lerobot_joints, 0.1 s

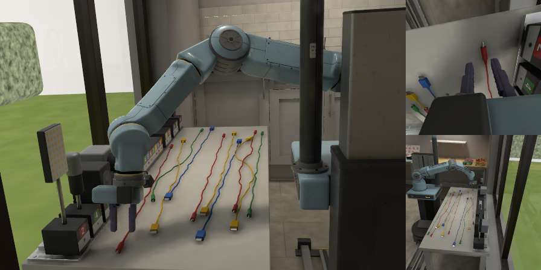R joints -98 69 35 69 -45 51 -64, -253 590 56, -21 3 -98, -6 100 4, 29. Torso joints 520. Base. Camera -1018 291 469, 95 16 -26, 14 -99 -6
{"j1.pos": -98.0, "j2.pos": 68.8, "j3.pos": 35.2, "j4.pos": 69.2, "j5.pos": -45.4, "j6.pos": 51.3, "j7.pos": -63.7, "grip.pos": 41, "t1.pos": 519.9, "forward.pos": 0.0, "left.pos": 0.0, "turn_left.pos": 0.0}

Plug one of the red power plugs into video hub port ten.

{"j1.pos": -98.4, "j2.pos": 73.3, "j3.pos": 35.2, "j4.pos": 64.4, "j5.pos": -45.6, "j6.pos": 53.9, "j7.pos": -67.7, "grip.pos": 41, "t1.pos": 519.9, "forward.pos": 0.0, "left.pos": 0.0, "turn_left.pos": 0.0}
